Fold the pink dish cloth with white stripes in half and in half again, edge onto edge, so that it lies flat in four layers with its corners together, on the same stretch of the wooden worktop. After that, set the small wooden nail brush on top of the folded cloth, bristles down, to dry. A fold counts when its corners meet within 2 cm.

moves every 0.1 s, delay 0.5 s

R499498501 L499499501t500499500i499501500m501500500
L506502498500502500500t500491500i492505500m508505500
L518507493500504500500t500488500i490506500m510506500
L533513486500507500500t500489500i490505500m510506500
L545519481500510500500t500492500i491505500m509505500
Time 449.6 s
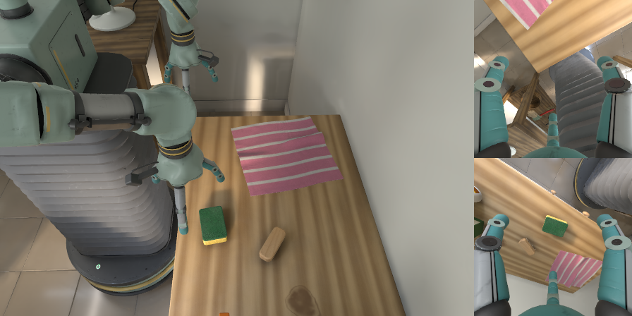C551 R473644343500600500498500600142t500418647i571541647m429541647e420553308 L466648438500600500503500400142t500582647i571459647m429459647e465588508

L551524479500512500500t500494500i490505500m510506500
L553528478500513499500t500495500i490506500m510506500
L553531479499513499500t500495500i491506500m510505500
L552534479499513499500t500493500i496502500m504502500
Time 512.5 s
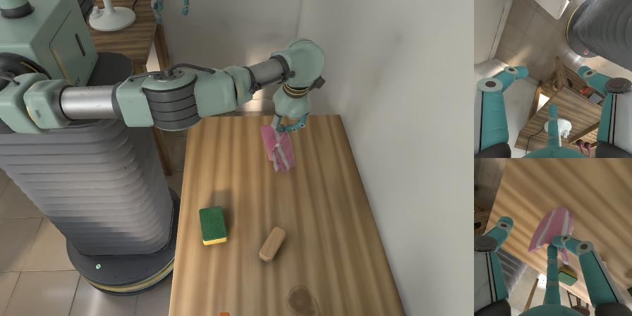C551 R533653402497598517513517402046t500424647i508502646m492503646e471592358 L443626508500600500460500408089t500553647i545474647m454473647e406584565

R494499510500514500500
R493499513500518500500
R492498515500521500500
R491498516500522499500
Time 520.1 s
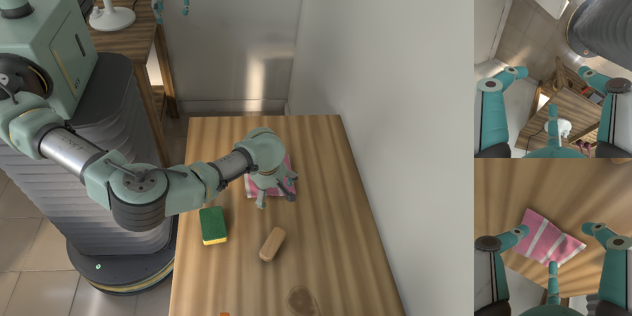C551 R523682377517596523402518496089t500449647i549528647m456525647e458611321 L443626508500600500460500408089t500553647i545474647m454473647e406584565

R483494531493502497500i499500500
R489496517
hold
hold
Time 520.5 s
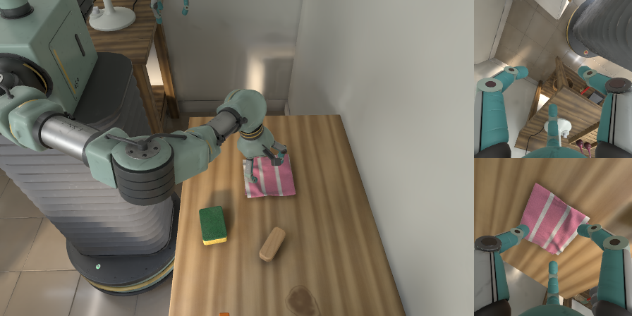C551 R515675393523597507403524495086t500449647i545525647m456525647e464601331 L443626508500600500460500408089t500553647i545474647m454473647e406584565

hold
hold
R499504505504506500500
R499509510508513499500
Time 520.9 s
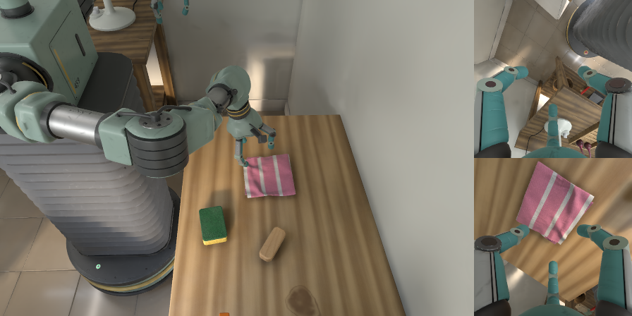C551 R511673400526597501404526496085t500449647i544526647m456525647e467599338 L443626508500600500460500408089t500553647i545474647m454473647e406584565

R498514514512518498500
R498515514513520498500
R498515514514520498500
R499514514514521498500
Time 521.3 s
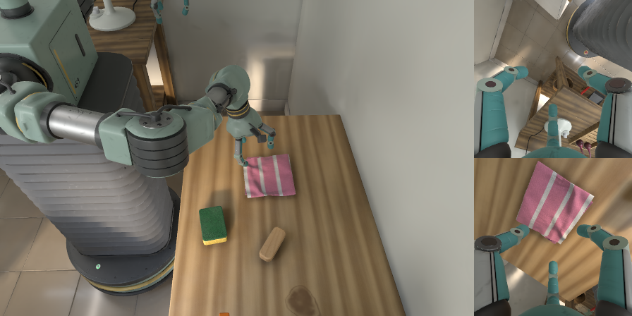C551 R511674401526597502403526499085t500449647i544526647m456525647e467599338 L443626508500600500460500408089t500553647i545474647m454473647e406584565

R499515514514521498500
R499517512513520498500
R499519509512519498500
R500521506511516498500
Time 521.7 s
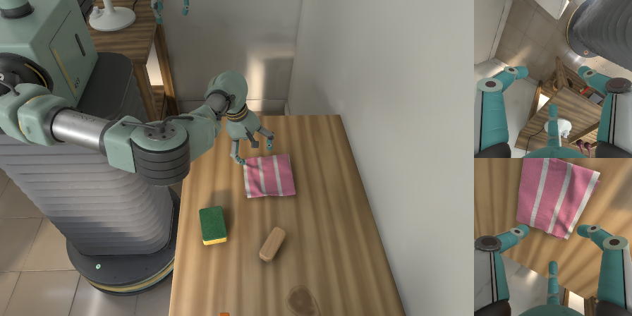C551 R511679406529595510407526524085t500449647i544526647m456525647e467607337 L443626508500600500460500408089t500553647i545474647m454473647e406584565

R500521504508511499500
R502519502504506499500
R505513501
R507506502
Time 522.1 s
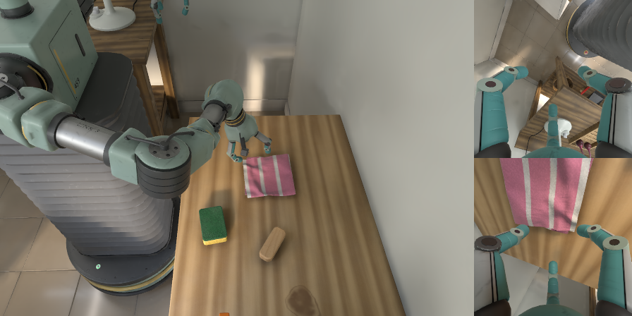C551 R511684410533593516414523546085t500449647i544526647m456525647e466616337 L443626508500600500460500408089t500553647i545474647m454473647e406584565

R509501502
R511499502
R512497502
R512496502
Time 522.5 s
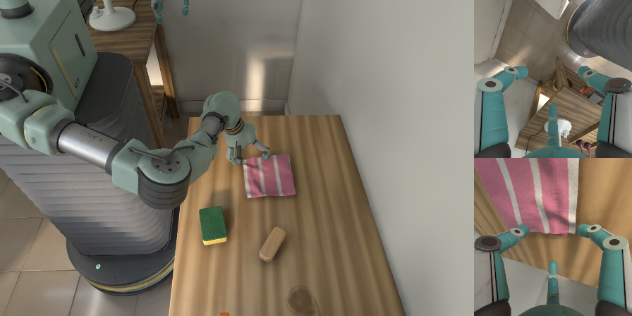C551 R512691412536592518420520556085t500449647i544526647m456525647e465623337 L443626508500600500460500408089t500553647i545474647m454473647e406584565

R512495503
R510495503
R507497502
R503498500
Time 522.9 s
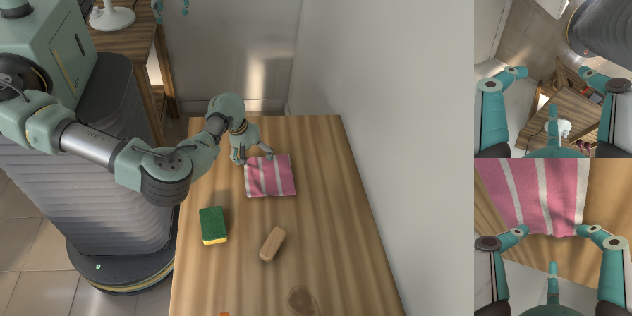C551 R516691413536592518420521556085t500449647i544526646m456525647e466623339 L443626508500600500460500408089t500553647i545474647m454473647e406584565

hold
hold
hold
hold
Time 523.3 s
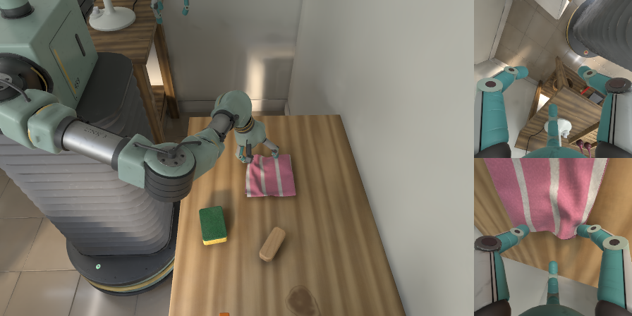C551 R520690414536592518420521556085t500449647i544526646m456525647e467623341 L443626508500600500460500408089t500553647i545474647m454473647e406584565

R499489499
R499479499
R499464495
R498457488500500501500e500471490
R498458474498500506500
R498466460495501512500
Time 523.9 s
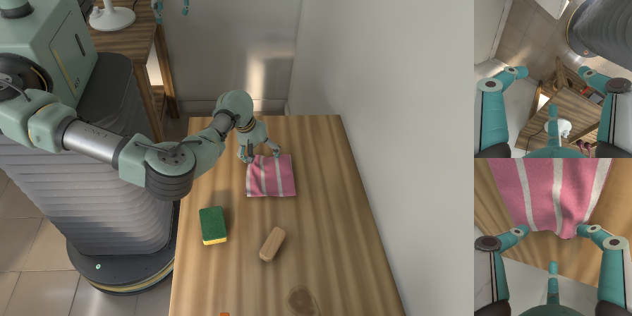C551 R520689414536591518420521556085t500449647i544526647m456525647e467622342 L443626508500600500460500408089t500553647i545474647m454473647e406584565

R498477449492502517500
R498483445491502519500
R497487446491502519500
R497488449492502517500
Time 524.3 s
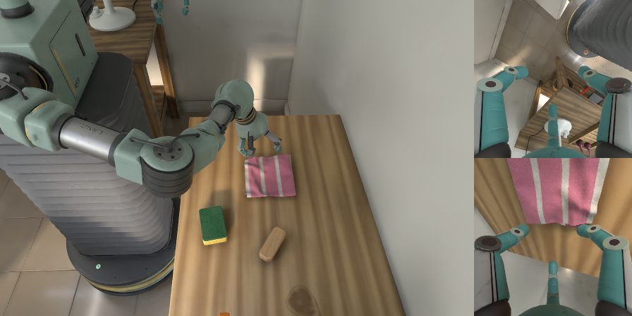C551 R520676409533593517419519556085t500449647i544526647m456525647e467614338 L443626508500600500460500408089t500553647i545474647m454473647e406584565

R497490456493501515500
R497491463494501512500
R498494476496501508500
R498497487
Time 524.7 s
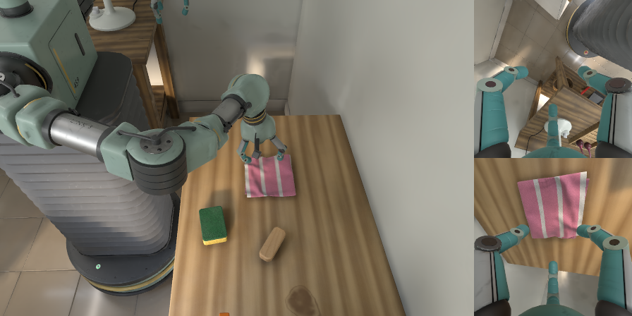C551 R519671391514599507418508556085t500449647i544526647m456525647e465605334 L443626508500600500460500408089t500553647i545474647m454473647e406584565

hold
hold
hold
R508502510501500496500
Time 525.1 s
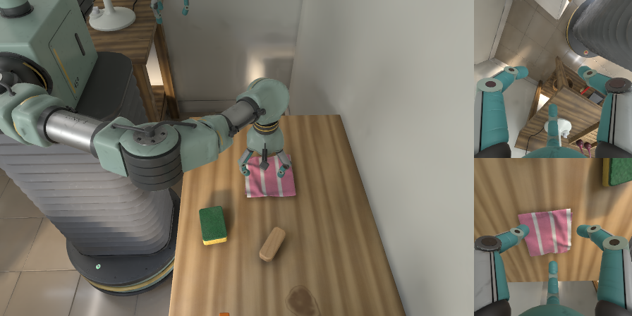C551 R518669380501600501418500557085t500449647i544526647m456525647e465600333 L443626508500600500460500408089t500553647i545474647m454473647e406584565

R518506522503500492500
R529511536504500488500
R536513545505499485500
R540515550506499483500
R541515551507500482500
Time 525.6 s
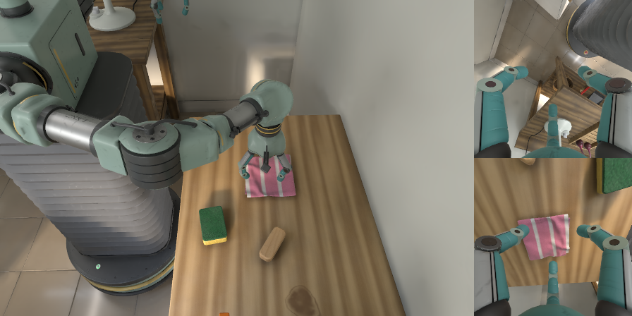C551 R519670381502600501418501557085t500449647i544526647m456525647e465600334 L443626508500600500460500408089t500553647i545474647m454473647e406584565

R540515550507500481500
R538515547507500482500
R531520538505500486500
R522525528504500490500
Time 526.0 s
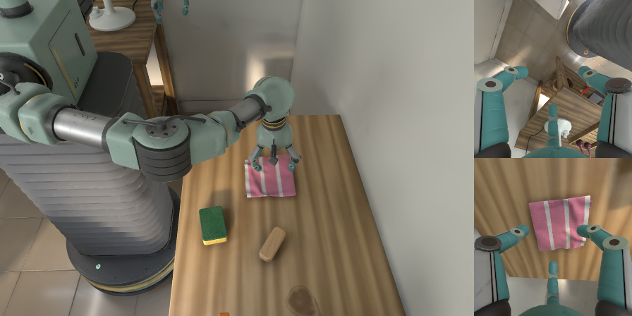C551 R530674393515599505418510557085t500449647i544526647m456525647e469606343 L443626508500600500460500408089t500553647i545474647m454473647e406584565

R512527516502500494500
R506525507
R505517501
R507508500
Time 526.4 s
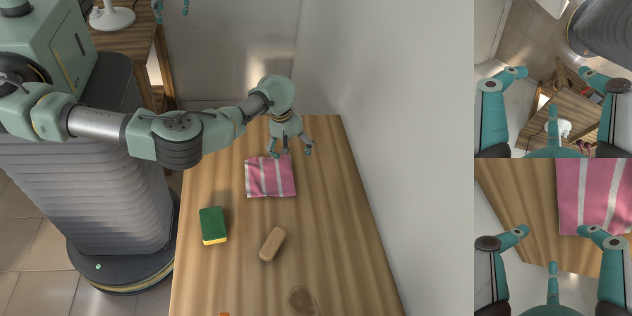C551 R545680411535593513422522558085t500449647i544526647m456525647e472614355 L443626508500600500460500408089t500553647i545474647m454473647e406584565

R510502500
R511499501
R512498500
R511498500
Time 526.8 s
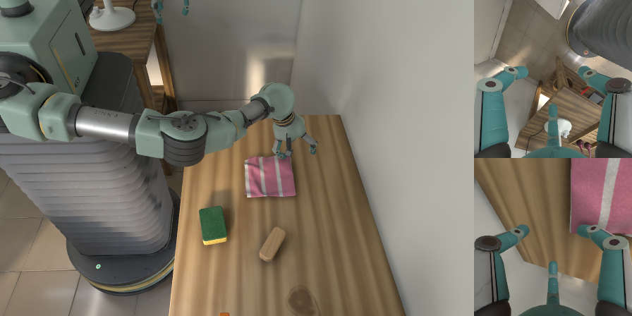C551 R548688414538591514422524558085t500449647i544526647m456525647e472621361 L443626508500600500460500408089t500553647i545474647m454473647e406584565

hold
hold
hold
hold
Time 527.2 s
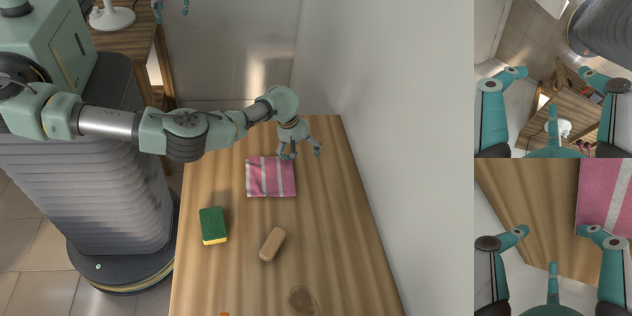C551 R551689414538591514422524558085t500449647i544526647m456525647e472622366 L443626508500600500460500408089t500553647i545474647m454473647e406584565

hold
hold
hold
R498498498
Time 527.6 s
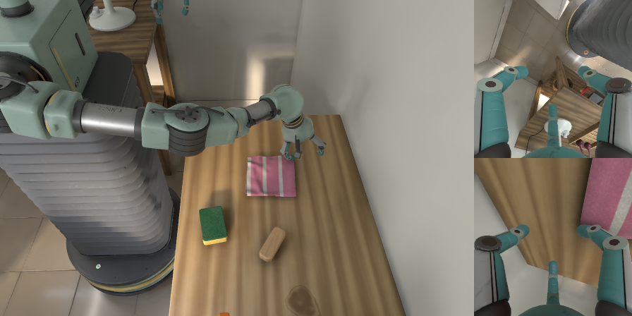C551 R554689415538591514422524558085t500449647i544526647m456525647e472622369 L443626508500600500460500408089t500553647i545474647m454473647e406584565

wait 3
R498487499
R498474498
R495458491
R491452481500500501500
R484461463499500504500
R478475449498500507500
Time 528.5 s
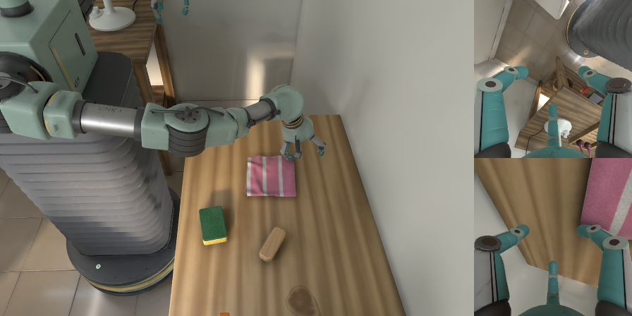C551 R553689414538591514422524558085t500449647i544526647m456525647e472621368 L443626508500600500460500408089t500553647i545474647m454473647e406584565

R474489440497499510500
R472494437496499510500
R472497436496499511500
R472497436496499510500
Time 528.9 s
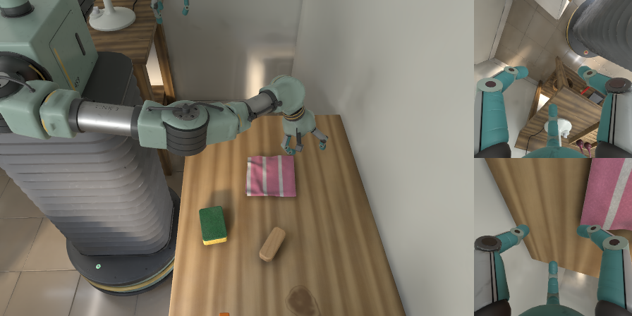C551 R552676411538591514422524558085t500449647i544526647m456525647e472613359 L443626508500600500460500408089t500553647i545474647m454473647e406584565

R472498436496499511500
R472498435496499510500
R472498435496500510500
R473499435497500510500
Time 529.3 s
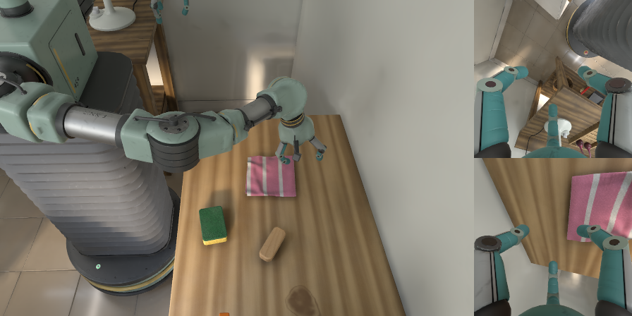C551 R543672389528596510420517557085t500449647i544526647m456525647e469608343 L443626508500600500460500408089t500553647i545474647m454473647e406584565

R473499436497500510500
R474499438497499510500
R475505444496499510500
R479512453497499509500
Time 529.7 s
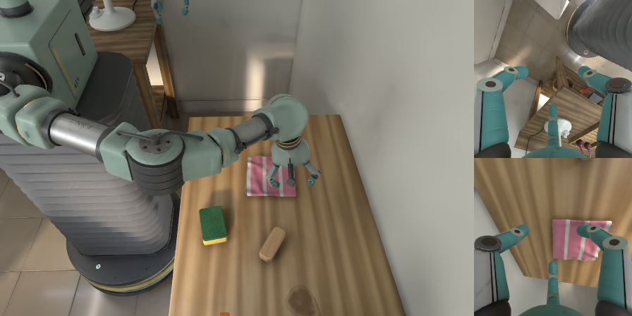C551 R535672371518598506418511556085t500449647i544526647m456525647e463605329 L443626508500600500460500408089t500553647i545474647m454473647e406584565

R485520467497500506500
R491524481
R495519492
hold
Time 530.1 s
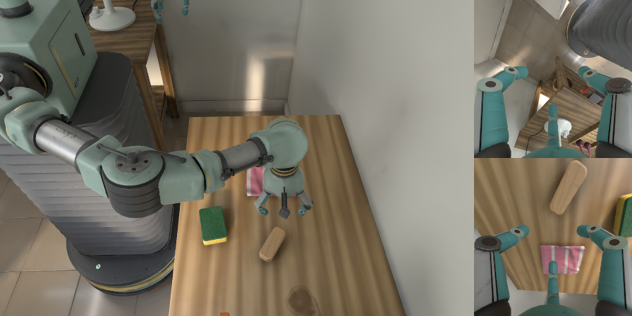C551 R526672347505600502416503555085t500449647i544526647m456525647e457603320 L443626508500600500460500408089t500553647i545474647m454473647e406584565

hold
R499500500
hold
hold
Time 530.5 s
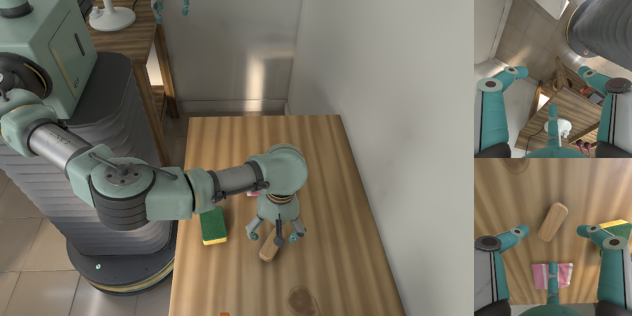C551 R522680339500600500416500555085t500449647i544526647m456525647e456606317 L443626508500600500460500408089t500553647i545474647m454473647e406584565

R499508500500499500500
R498518500500498500500
R498526500
R498528500500498500500
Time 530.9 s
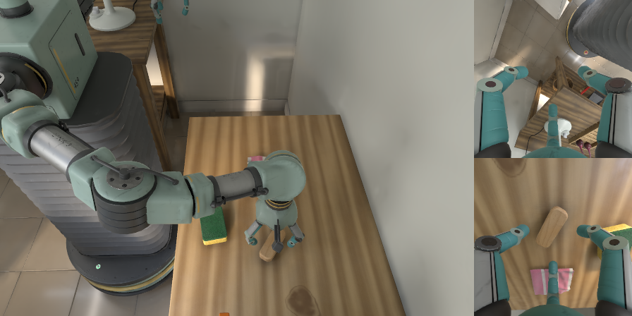C551 R522681338500600500416500555085t500449647i544526647m456525647e456607317 L443626508500600500460500408089t500553647i545474647m454473647e406584565

R498525500
R499519500
R499511500
hold
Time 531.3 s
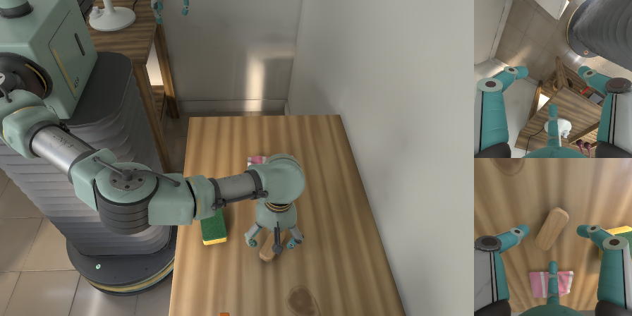C551 R522687338500600500415500553085t500449647i544526647m456525647e456610318 L443626508500600500460500408089t500553647i545474647m454473647e406584565

hold
hold
hold
hold
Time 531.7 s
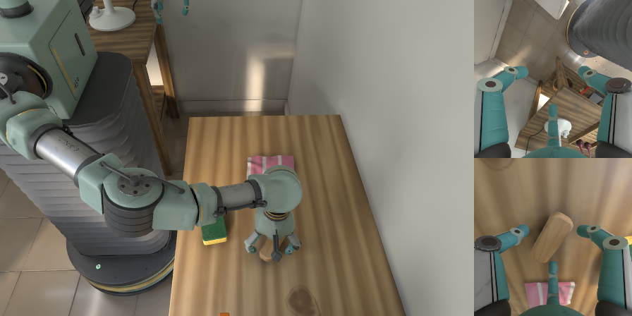C551 R522693338500600500415500553085t500449647i544526647m456525647e456614319 L443626508500600500460500408089t500553647i545474647m454473647e406584565

R499499500
R499499501
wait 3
Rt500504500i496498500m503498500
Rt500512500i490494500m510494500
Rt500512500i490494500
Rt500512500i490494500m510494500
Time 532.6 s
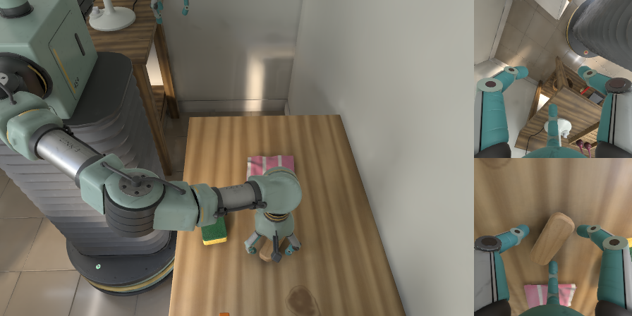C551 R522693339500600500415500553085t500449647i544526647m456525647e457614319 L443626508500600500460500408089t500553647i545474647m454473647e406584565

Rt500512500i490494500m511494500
Rt500513500i490494500m511493500
Rt500505500m508495500
Rt500502498i498498498m503497498
Rt500506497i495495497m506495496
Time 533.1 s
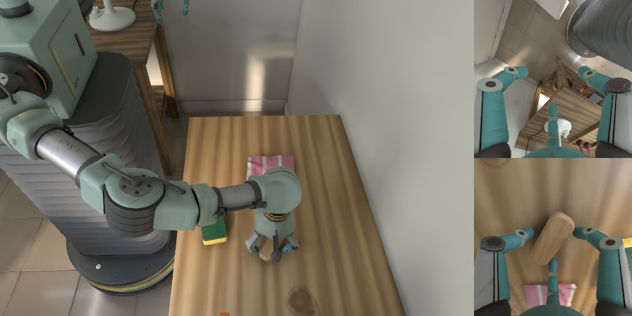C551 R522693339500600500415500553065t500460647i535521647m465521647e457614319 L443626508500600500460500408089t500553647i545474647m454473647e406584565

Rt500511496i492493496m508493495
Ri493493497m506494497
R499498500t500513496i493492497m506493497
Rt500512496i492493497m508493497
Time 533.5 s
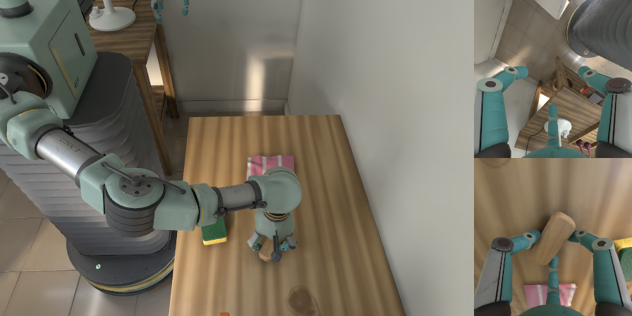C551 R522693339500600500415500553047t500468648i527517647m474517648e457614319 L443626508500600500460500408089t500553647i545474647m454473647e406584565

hold
hold
hold
R499487502
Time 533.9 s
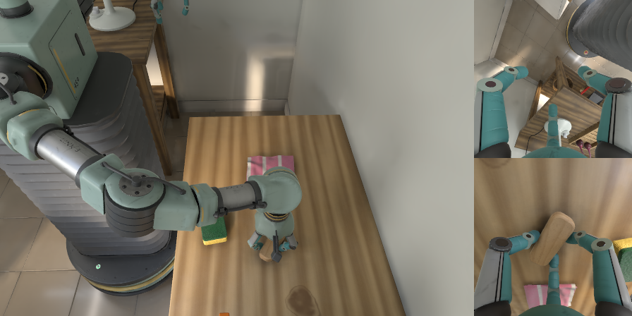C551 R522693339500600500415500553042t500468647i523515645m477515645e457615319 L443626508500600500460500408089t500553647i545474647m454473647e406584565

R499476507
R500471522
R500475540
R501484555
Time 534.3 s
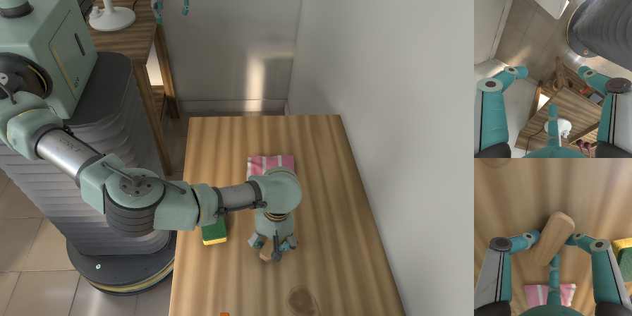C551 R522693339500600500415500553039t500468646i520515645m480515644e457614319 L443626508500600500460500408089t500553647i545474647m454473647e406584565

R502491562
R502496565
R501498565
R501499565
